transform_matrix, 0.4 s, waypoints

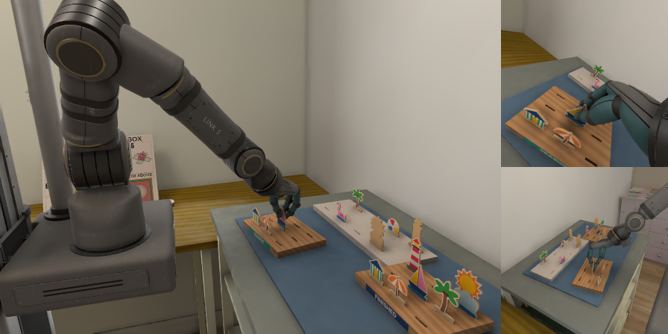R 415 40 63, 0 34 -94, 97 22 8, 0, tips 13 35 105, 17 46 106, 4 46 105. Base. Camera 198 -697 396, 19 94 -28, 98 -21 -4
matrix: -0.232 0.973 0.000 0.415 0.914 0.218 0.341 0.040 0.332 0.079 -0.940 0.063; gripper: 0.000; thumb: 0.013 0.035 0.105; index: 0.017 0.046 0.106; middle: 0.004 0.046 0.105
base: 0.000 0.000 0.000

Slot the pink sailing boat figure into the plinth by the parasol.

matrix: -0.233 0.973 0.001 0.415 0.914 0.218 0.341 0.040 0.331 0.080 -0.940 0.055; thumb: 0.015 0.042 0.103; index: 0.018 0.042 0.103; middle: 0.003 0.043 0.105
